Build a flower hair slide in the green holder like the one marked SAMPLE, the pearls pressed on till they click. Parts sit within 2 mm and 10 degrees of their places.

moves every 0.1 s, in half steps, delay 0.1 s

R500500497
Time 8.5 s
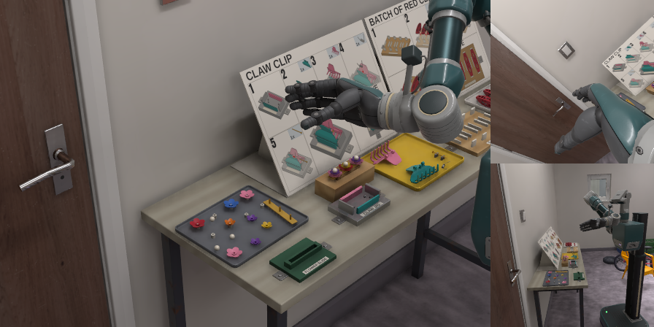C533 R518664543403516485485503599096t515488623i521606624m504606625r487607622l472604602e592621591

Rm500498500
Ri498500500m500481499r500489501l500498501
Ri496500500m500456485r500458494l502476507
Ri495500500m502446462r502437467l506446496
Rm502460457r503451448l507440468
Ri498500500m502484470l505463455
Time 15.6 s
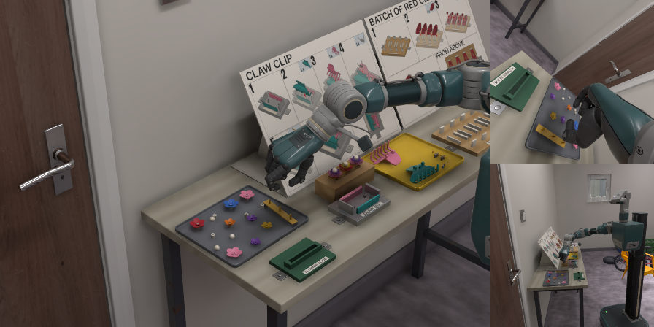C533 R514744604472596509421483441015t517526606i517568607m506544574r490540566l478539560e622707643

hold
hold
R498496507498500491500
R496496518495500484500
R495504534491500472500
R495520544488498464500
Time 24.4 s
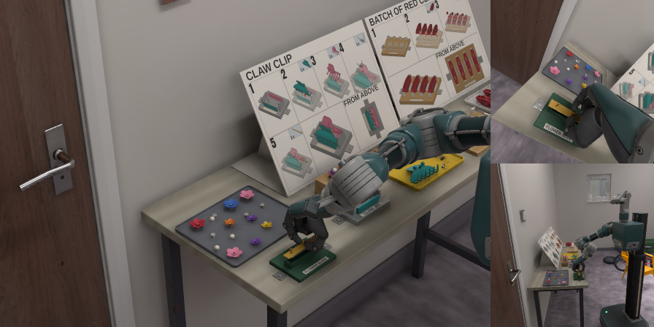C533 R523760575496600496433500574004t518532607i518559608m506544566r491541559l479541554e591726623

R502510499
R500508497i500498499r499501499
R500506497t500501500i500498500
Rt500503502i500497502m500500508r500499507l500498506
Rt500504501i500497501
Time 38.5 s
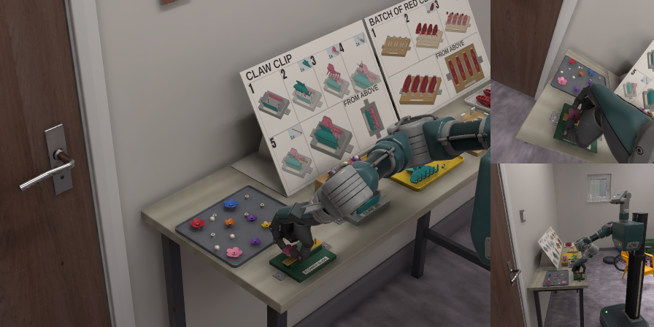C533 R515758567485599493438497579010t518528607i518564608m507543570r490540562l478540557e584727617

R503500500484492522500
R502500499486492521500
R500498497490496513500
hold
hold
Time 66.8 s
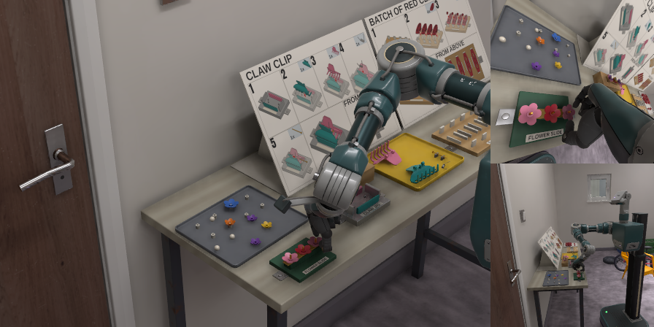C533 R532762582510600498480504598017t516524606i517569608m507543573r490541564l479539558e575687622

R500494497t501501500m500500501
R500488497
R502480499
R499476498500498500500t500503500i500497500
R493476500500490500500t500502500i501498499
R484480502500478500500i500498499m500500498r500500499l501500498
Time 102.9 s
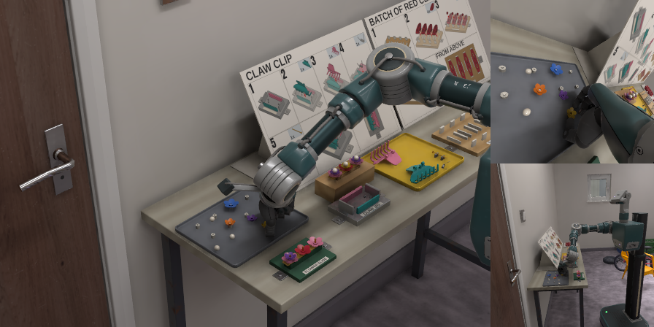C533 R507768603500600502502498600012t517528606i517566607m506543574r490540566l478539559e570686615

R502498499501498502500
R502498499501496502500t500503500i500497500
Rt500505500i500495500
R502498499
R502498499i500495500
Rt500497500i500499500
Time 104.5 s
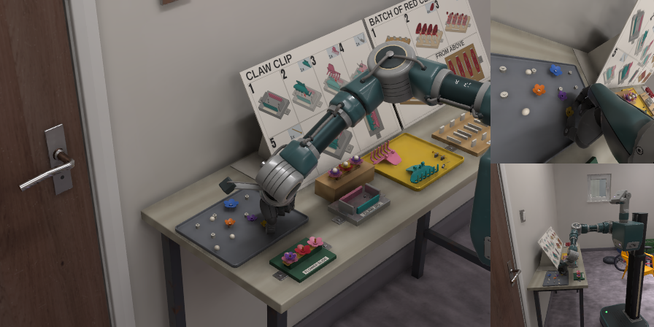C533 R507767604499600503500497600005t517532606i518560608m507543569r490541561l479540555e570685616

R500480497i500497499
R500486497
R500492497
hold
hold
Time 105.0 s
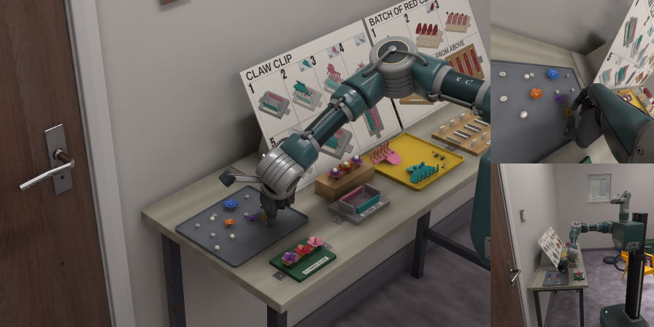C533 R507763604499600502500498600005t517532606i518560608m507544568r490541561l479540555e571683617

hold
R502482493502496499500
R509466486502490496500e502472499
R522456463506474491500
R536462441508456487500
R544474422510442483500
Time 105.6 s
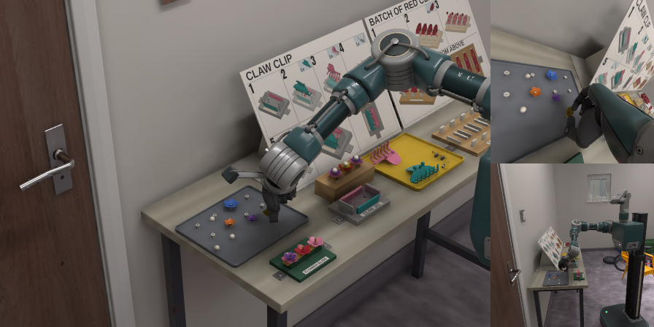C533 R510757599503600505487495599005t517532606i518560608m507544568r490541561l479540555e572676617

R549488419511438482500e492468483
R549496419511438482500e488472477
R545500424511444482500e486482478
R536508441509456486500e487494482
R524514459506470491500e488498484
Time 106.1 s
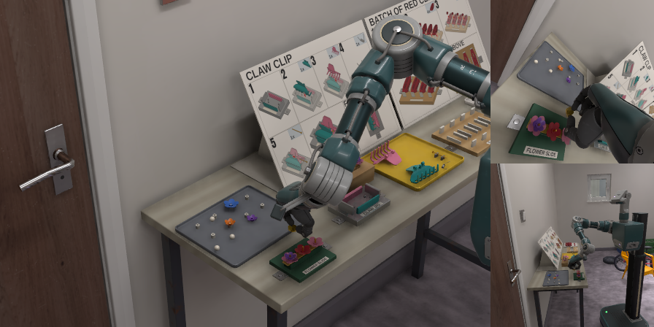C533 R522754580513597520438492578005t517532606i518560608m507544568r490541561l479540555e569670611

R513516478501486494500
R504512492
R502508499500500500500
R502504499
hold
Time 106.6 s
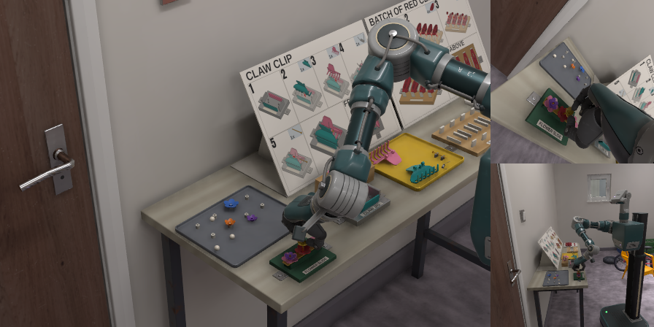C533 R524758576514596522431493572005t517532606i518560608m507544568r490541561l479540555e568671610

R500500497
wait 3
R500502497
R500506497e502520509
R500506497e504528515
R500506500e504526512
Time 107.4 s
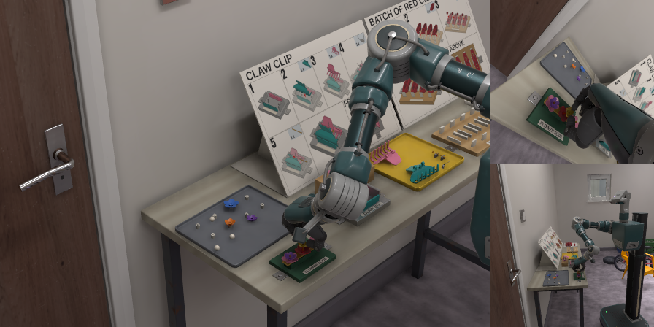C533 R524758576514596522431493572005t517532606i518560608m507544568r490541561l479540555e567673611

hold
R502502499
hold
hold
hold
R500504497
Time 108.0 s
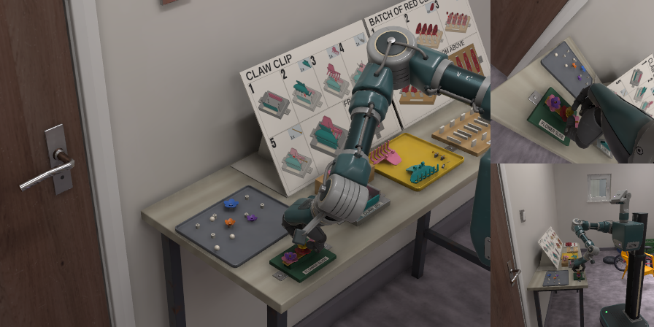C533 R524759577514596522431493572005t517532606i518560608m507544568r490541561l479540555e568676612

R500506497
R500506497
R500504497i500498499
Rt500501500i500499500
Rt500499500i500501500
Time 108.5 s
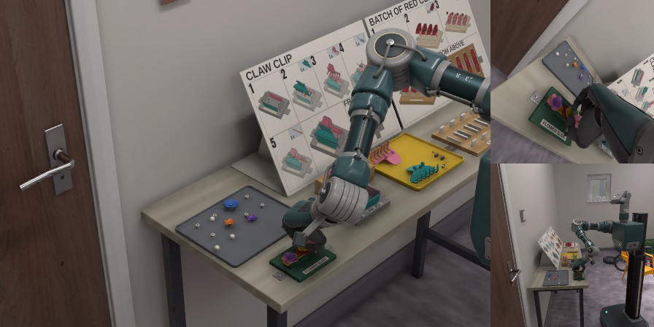C533 R524761576514596522431493572005t517533606i518560608m507544568r490541561l479540555e568677612

R502500499t500498500
Rt500497500i500503500
Rt500497500i499505500m500500503r500500502l500500502
Rm500499504l500499502
Rm500500505r500500502l500499503
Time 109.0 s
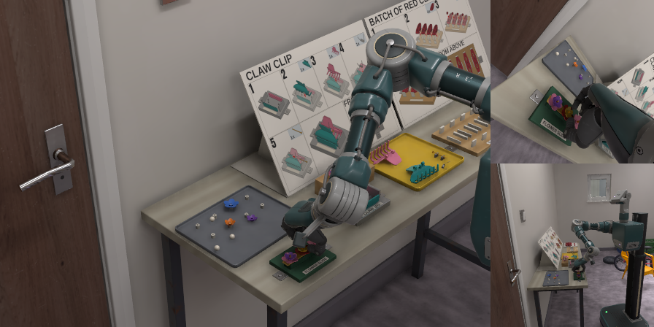C533 R524761576514596522431493572010t517529606i517565608m507544571r490541563l479540557e568677612

R500498497r500500502l500500502
R500494497l500500502
R500490497t500499500r500500502
R500484497
R500482500r500499501
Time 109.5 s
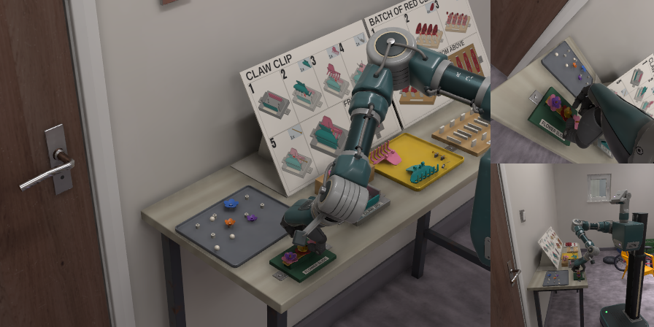C533 R524759576514596522431493572012t517528606i517566608m507544574r490541565l478539559e568676612

R496480505498508501500
R490482513498518504500
R478486527498532507500
R469492538499546508500
R464498545498554511500e492514493
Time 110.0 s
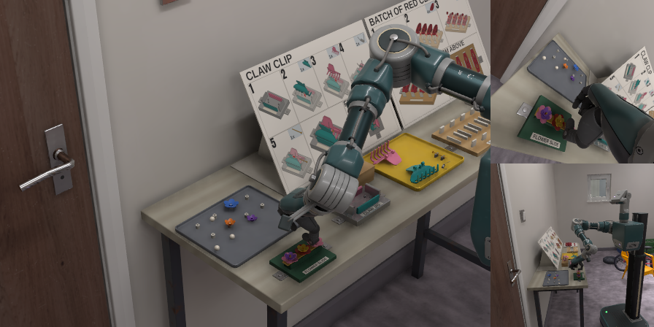C533 R521755581514597519444492583012t517528606i517566608m507544574r490540566l478539559e569675613

R464500545498558511500
R463498548497558512500
R463498548497558512500
R464500549498558511500
R463502548498558511500
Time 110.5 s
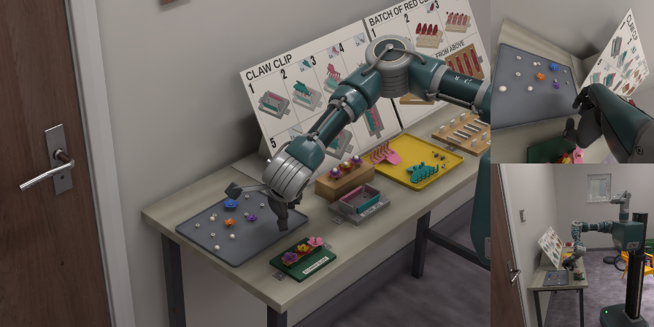C533 R510755594510599508499492600012t517528606i517566608m507544574r490540566l478539559e567682612

R463506548497558512500e488524484
R465510546497558512500e483524478
R466516545498556511500
R470522540498552511500
R479532528499538508500
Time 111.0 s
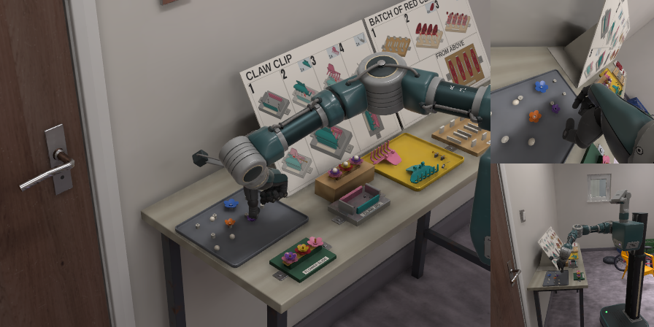C533 R502758605504600502544496590012t517528606i517566608m507544574r490540566l478539559e564687608

R488532517499522506500
R495526506e497534490
R498516501501502502500e497530492
R500510497e498524494
R500504497e500514497
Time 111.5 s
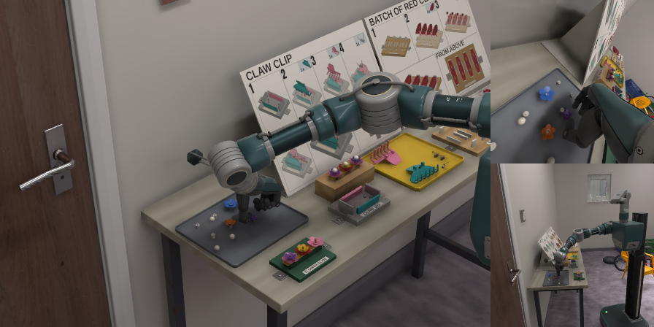C533 R499764609500600501557499582012t517528606i517566608m507544574r490540566l478539559e562696604

R502502496
hold
hold
hold
R503504498
R504508499501498502500
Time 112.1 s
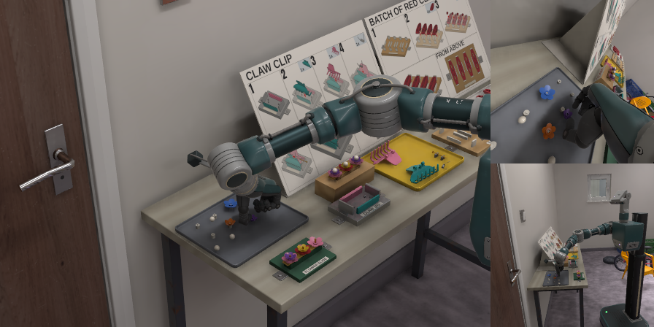C533 R499765609500600502557499582012t517528606i517566608m507544574r490540566l478539559e562698604

R504512499
R502512499
R500510497
hold
R502502499
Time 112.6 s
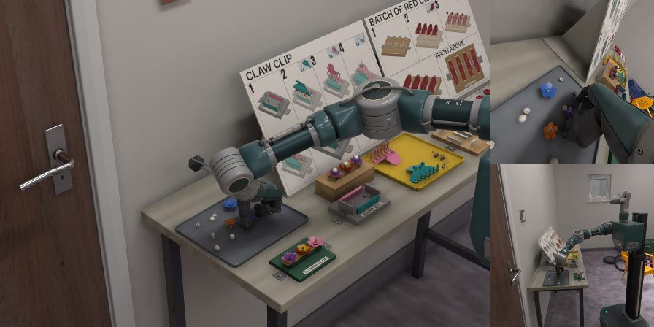C533 R499768609500600502556498583012t517528606i517566608m507544574r490540566l478539559e562699604

Rt500503500i500497500
Rt500505500i501495500
Ri501495500
Ri500495500
Rt500499499i500498499
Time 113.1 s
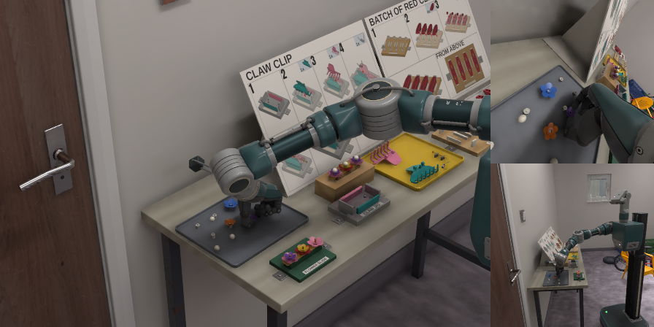C533 R499768609500600502556498583007t517531607i518562608m507544574r490540566l478539559e563699604

Rt500500499m500500498r500501498l501500498
Rt501502499i501497499m500500497r500500497
Rm500500497l501500497
Rm500500497r500500497
R502498499i500498499l500501498
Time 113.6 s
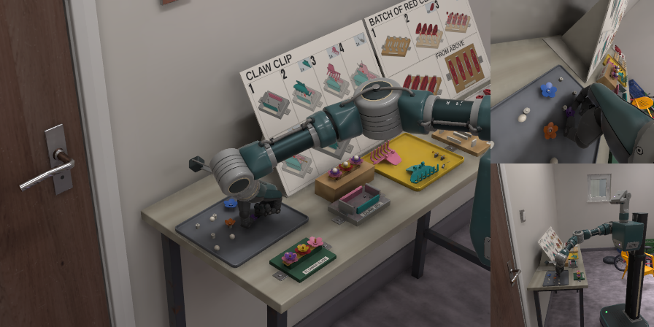C533 R499768609500600502556499583006t517532606i518560608m507544570r491540563l479539557e563699604

R502496499
R502494499r499501499
R502490499t500502499i500497499m500500499
R500484497
R500478497
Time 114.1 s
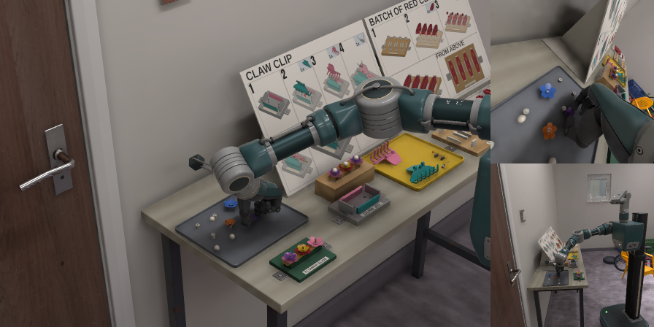C533 R499767609500600502556498583005t518532606i518560608m507544568r490541561l479540555e563699604

R500480497
R502484499
hold
hold
hold
